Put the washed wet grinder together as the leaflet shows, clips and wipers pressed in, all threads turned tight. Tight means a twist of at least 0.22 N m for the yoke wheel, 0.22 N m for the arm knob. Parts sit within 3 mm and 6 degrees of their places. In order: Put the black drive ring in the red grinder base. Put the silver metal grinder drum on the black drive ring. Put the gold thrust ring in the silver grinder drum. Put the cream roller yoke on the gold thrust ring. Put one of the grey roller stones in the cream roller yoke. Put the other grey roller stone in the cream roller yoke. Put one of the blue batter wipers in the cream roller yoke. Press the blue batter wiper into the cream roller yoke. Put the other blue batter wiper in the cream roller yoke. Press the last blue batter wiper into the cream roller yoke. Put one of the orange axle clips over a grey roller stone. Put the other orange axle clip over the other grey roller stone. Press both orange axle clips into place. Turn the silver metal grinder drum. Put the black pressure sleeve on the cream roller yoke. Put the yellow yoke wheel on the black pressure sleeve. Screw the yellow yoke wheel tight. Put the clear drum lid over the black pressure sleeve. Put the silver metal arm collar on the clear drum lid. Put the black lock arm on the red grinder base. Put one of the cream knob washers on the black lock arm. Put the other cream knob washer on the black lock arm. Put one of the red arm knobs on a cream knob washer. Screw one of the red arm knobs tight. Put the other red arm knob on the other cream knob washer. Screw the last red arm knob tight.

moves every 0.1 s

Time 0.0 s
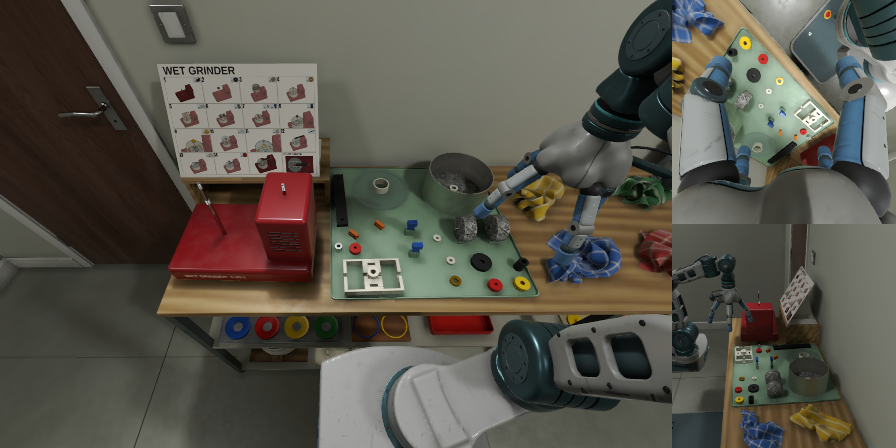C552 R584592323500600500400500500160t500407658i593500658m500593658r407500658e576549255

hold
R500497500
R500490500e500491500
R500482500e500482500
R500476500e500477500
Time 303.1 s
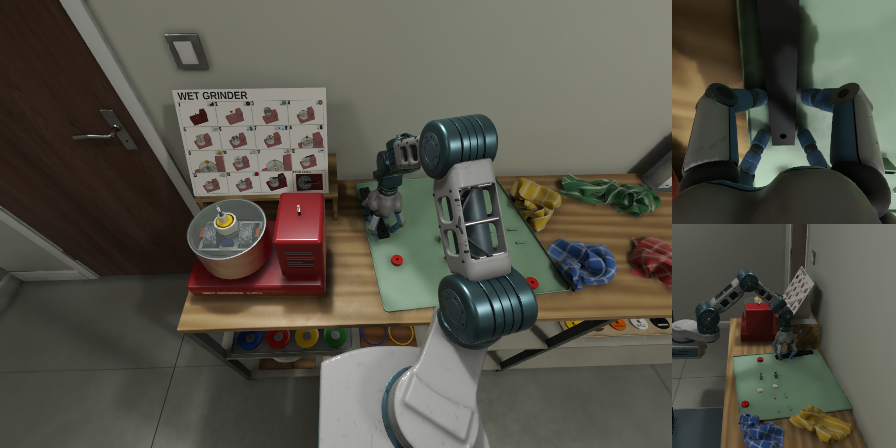C552 R537689393500600500584500445065t500458658i543500658m500542658r457500657e548573342

R507500502
R507500501
R508499501
R507499501
R503496501
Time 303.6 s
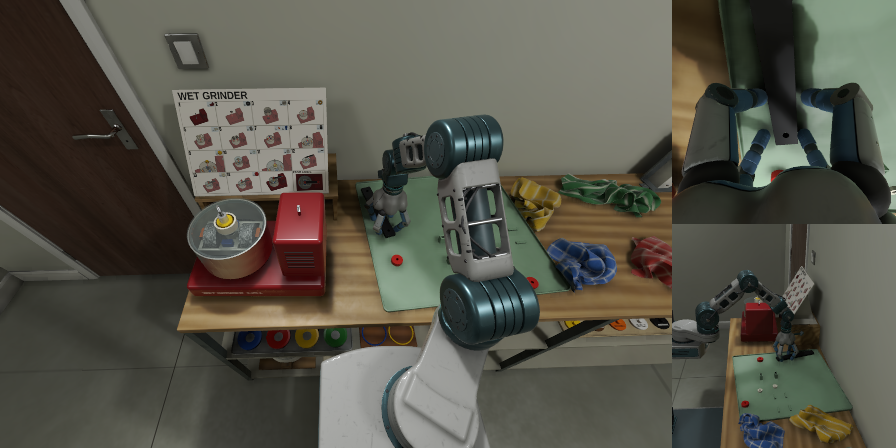C552 R541688394500600500584500445066t500458658i543500658m500542658r457500657e550573343

R499492501
R498487502
R498485506
R496487515
R494490523
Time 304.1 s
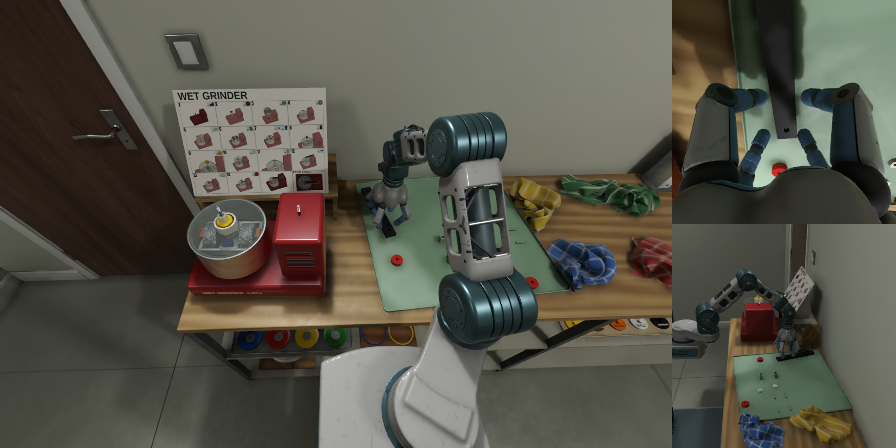C552 R540682397500600500584500445066t500458658i543500658m500542658r457500657e550572342

R493493527
R494494526
R495495521
R496496515
R498498509
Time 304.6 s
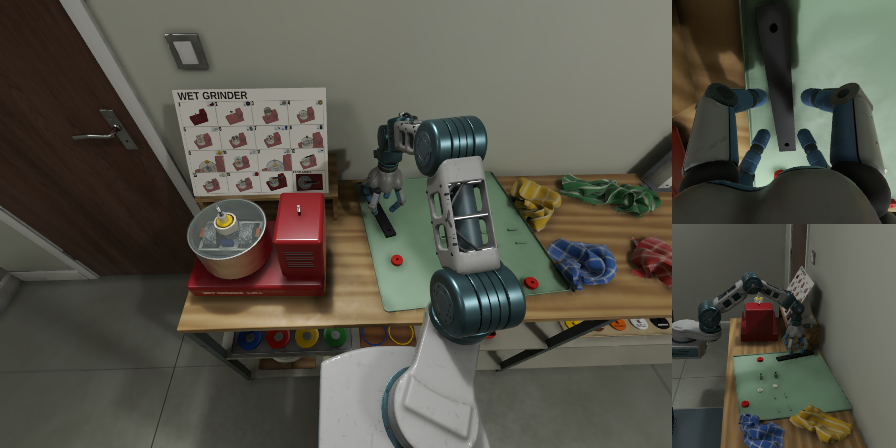C552 R537679409500600500584500445066t500458658i543500658m500542658r457500657e547577348

R499499504
hold
hold
hold
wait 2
R498507501500495500500t500499500i501500500m500501500r499500500
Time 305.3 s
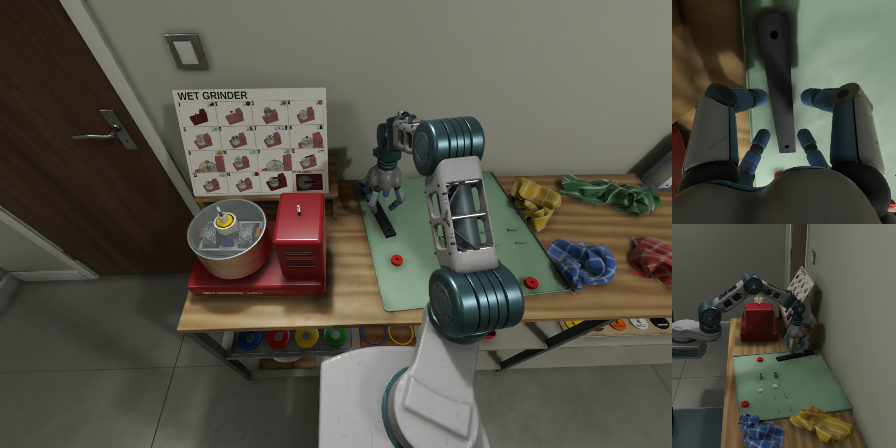C552 R537679410500600500584500446066t500458658i543500658m500542658r457500657e547577348

R497514501500491500500
R497519501500493500500
R499518500
R500515500
R500511500t500506500i494500500m500494500r506500500
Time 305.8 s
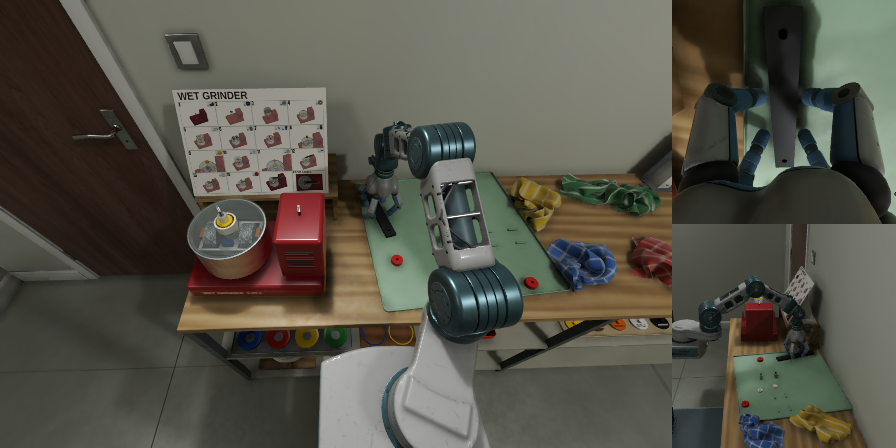C552 R536688410500600500588500453067t500457658i543500658m500543658r457500657e546582351

R500507500t500511500i489500500r511500500
R500503500t500506500i493500500m500494500r506500500
Rt500501500i495500500m500494500r505500500
Rt500506498i492500498m500492498r507500498
Rt500515494i479500492m500479492r520500492
Rt500522491i469500486m500469486r531500486
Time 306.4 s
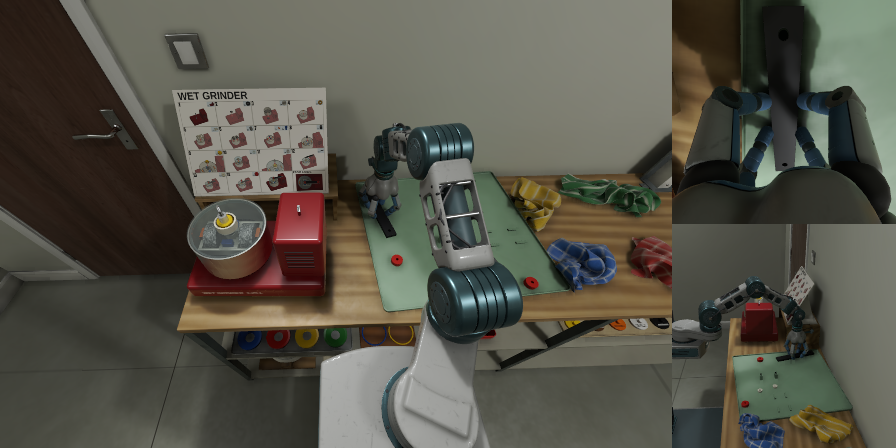C552 R536689410500600500588500452052t500466657i535500657m500536657r466500657e545583352

Rt500519493i471500487m500472488r527500488
R500501499t500520492i469500486m500470487r529500487
Ri469500485m500469486r529500486
Rt500520492
Rm500470486
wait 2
R499494497
R498485493500499500500e503490491
R497473487500496500500e505481483
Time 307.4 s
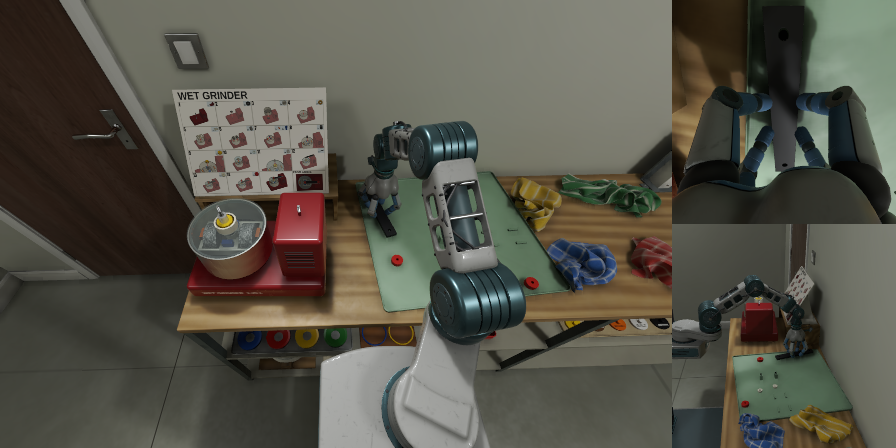C552 R535685408501600500589500454050t500466657i535500657m500535657r467500657e546581350

R496465479500493500500
R492458471500489500500
R488453465499486500500
R486450461499484500500
R485449461499483500500
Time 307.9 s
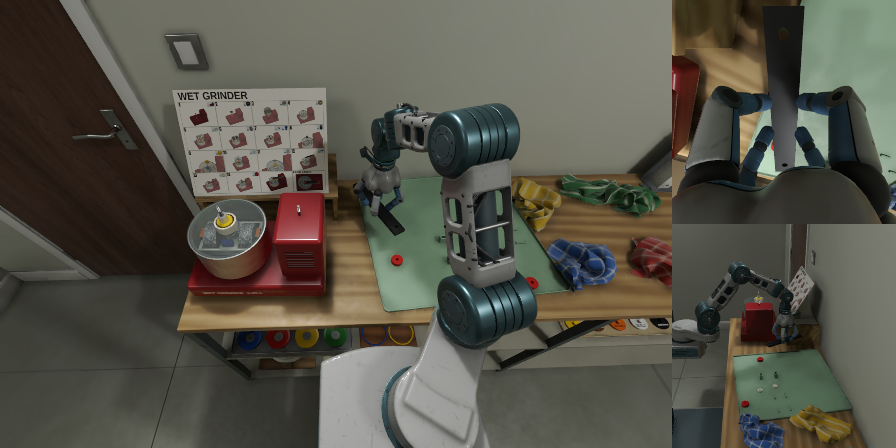C552 R530662391500600501597500475050t500466657i535500657m500535657r467500657e548564333

R484449462499482500500
R482448464499481500500
R481448466499481500500
R479449467499481500500
R478454470498482500500i468499485m501469486r530499486
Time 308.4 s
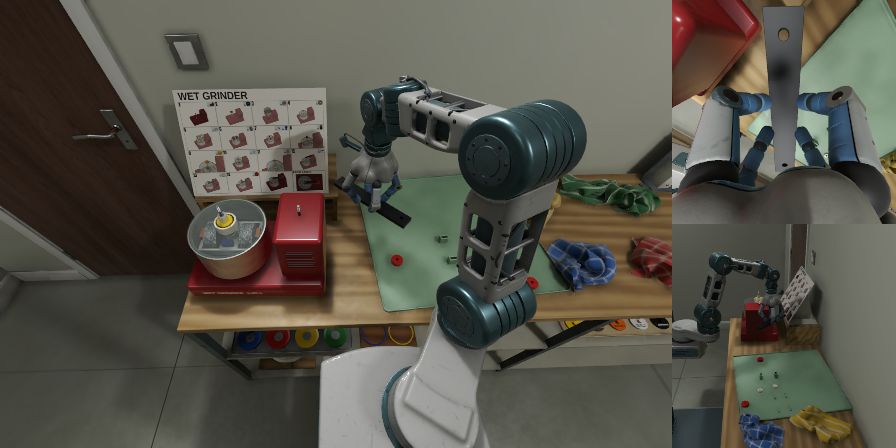C552 R520636374500600501600500508050t500466657i535500657m500535657r467500657e550552312

R478460473498483500500
R474467474499486500500
R469472472499488500500
R459477469499487499500i469499485m501470486r529499486
R451481469499486499500i469499485m501470486r529499486
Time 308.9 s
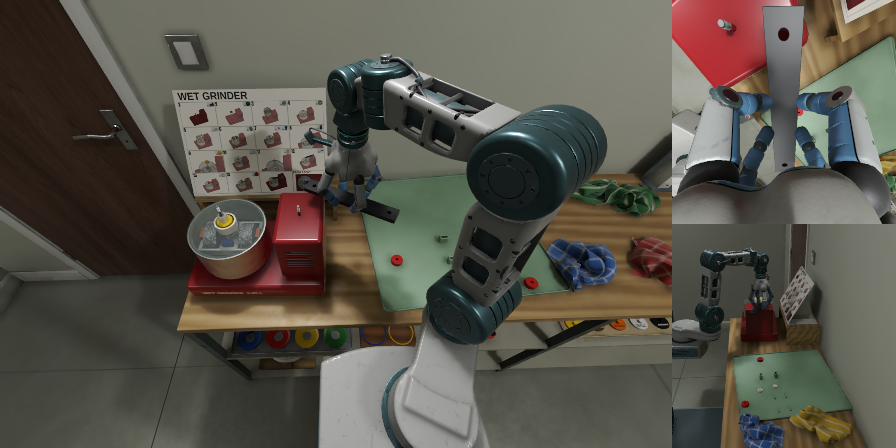C552 R503621359500600500594500533050t500466657i535500657m500535657r467500657e549549303

R446488473500485500500i469499485m501470486r529499486
R444494478500484500500i468499485m501470486r529499486
R441499484499484500500i468499485m501470486r530499486e467506515
R437502489499484500500i468499485m501470486r530499486
R437504494500486501500i468498485m501470486r529498486
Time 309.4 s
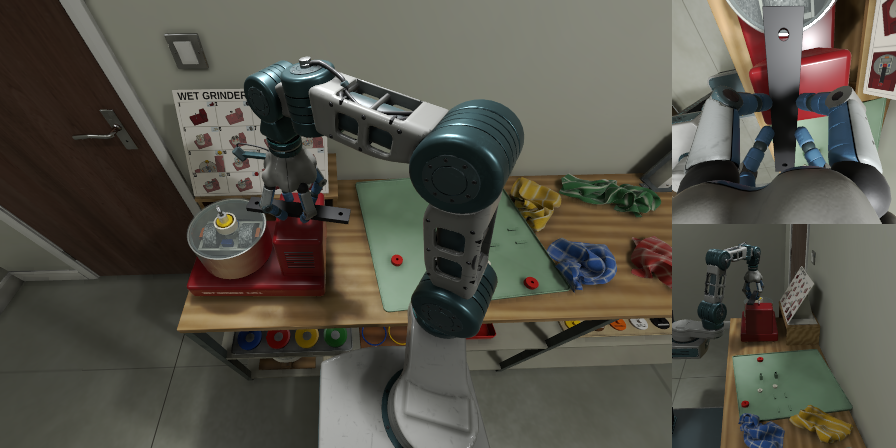C552 R473619350501600500581499558050t500466657i535500657m500535657r467500657e533550307

R438505498500488501500i468498485m501470486r529498486
R446504502500490501500i469498485m501470486r529498486
R456503504500492501500i468498485m501470486r529498486
R470502504500495501500i468498485m501470486r529498486
R481501503i468498485m501470486r529498486
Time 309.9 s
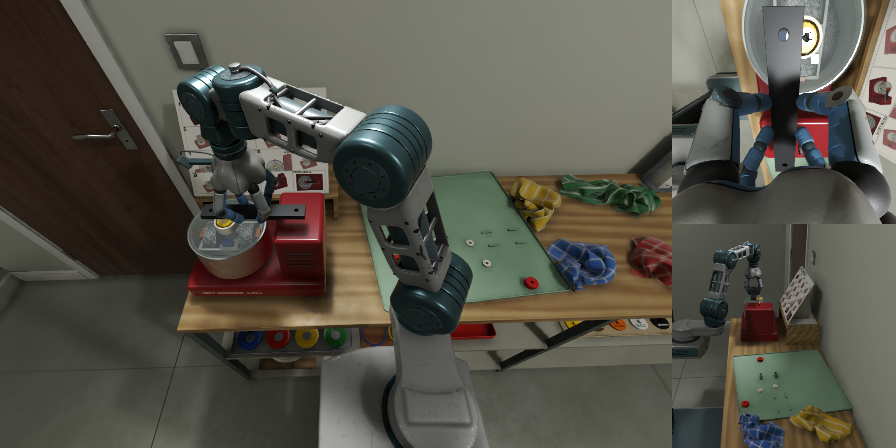C552 R450621351501600499572500569050t500466657i535500657m500535657r467500657e512556314

R490500502501499501500i468498485m501470486r529498486
Ri468498485m501470486r529498486
Ri468498485m501470486r529498486
Ri468498485m501470486r529498486
Ri468498485m501470486r529498486
Ri468498485m501470486r529498486
Ri468498485m502470486r529498486
Ri468498485m502470486r529498486
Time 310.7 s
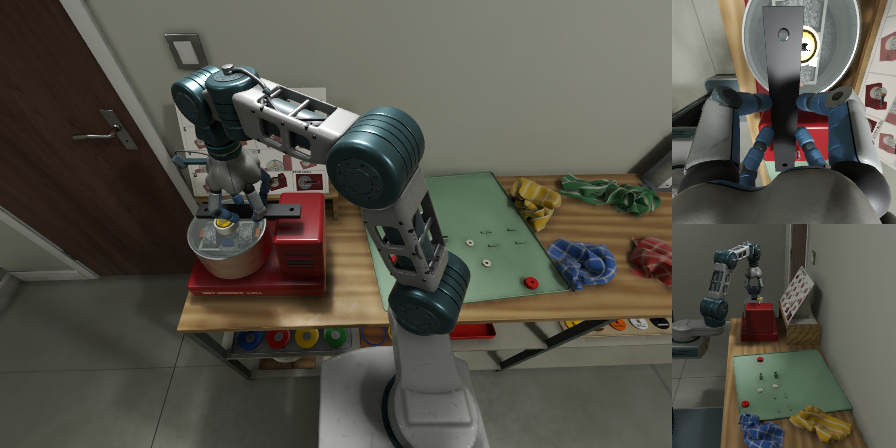C552 R448621351500600500572500570050t500466657i535500657m500535657r467500657e510556314

Ri468498485m502470486r529498486
Ri468498485m502470486r529498486
Ri468498485m502470486r529498486
R501500503i468498485m502470486r529498486
R503500509i468498485m502470486r529498486
R505500514i468498485m502470486r529498486
R507501517i468497485m502470486r529497486
R506503514i468497485m502470486r529497486
